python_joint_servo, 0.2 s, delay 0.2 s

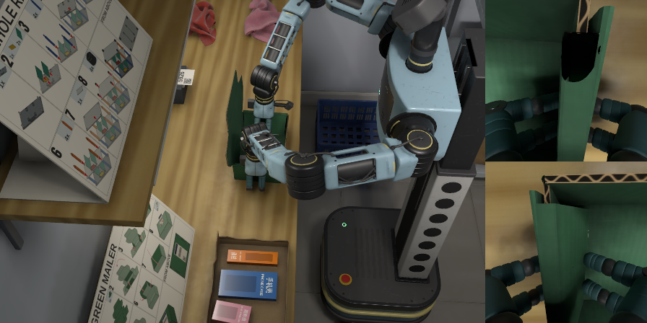R joints 106 27 -131 99 -79 55 157, 458 -126 810, 0 0 -100, 5 100 0, 30, tips 19 -20 109, 19 26 110, -19 26 111, -19 -19 109. L joints 94 24 -118 92 93 -63 -24, 468 89 793, 0 0 -100, -1 100 0, 5, tips 19 11 106, 19 -10 106, -19 -12 106, -19 8 108. Torso joints 658. Base. Camera 372 1148 2235, 8 -62 -78, -100 -9 -3
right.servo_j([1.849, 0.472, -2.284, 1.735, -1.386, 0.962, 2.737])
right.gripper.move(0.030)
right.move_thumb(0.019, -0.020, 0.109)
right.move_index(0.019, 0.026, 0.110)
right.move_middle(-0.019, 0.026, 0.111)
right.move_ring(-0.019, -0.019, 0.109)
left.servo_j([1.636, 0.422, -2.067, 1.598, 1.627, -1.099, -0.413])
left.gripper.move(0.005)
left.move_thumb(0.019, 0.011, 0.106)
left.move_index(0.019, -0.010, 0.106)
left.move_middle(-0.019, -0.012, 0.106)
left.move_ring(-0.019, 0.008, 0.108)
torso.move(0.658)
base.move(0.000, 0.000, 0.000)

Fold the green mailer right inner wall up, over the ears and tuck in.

right.servo_j([1.809, 0.490, -2.266, 1.723, -1.423, 0.968, 2.735])
right.gripper.move(0.031)
right.move_thumb(0.019, -0.022, 0.109)
right.move_index(0.019, 0.026, 0.109)
right.move_ring(-0.019, -0.016, 0.109)
left.servo_j([1.619, 0.415, -2.074, 1.585, 1.621, -1.088, -0.417])
left.gripper.move(0.000)
left.move_thumb(0.019, 0.008, 0.105)
left.move_index(0.019, -0.005, 0.102)
left.move_middle(-0.019, -0.005, 0.102)
left.move_ring(-0.019, -0.001, 0.101)
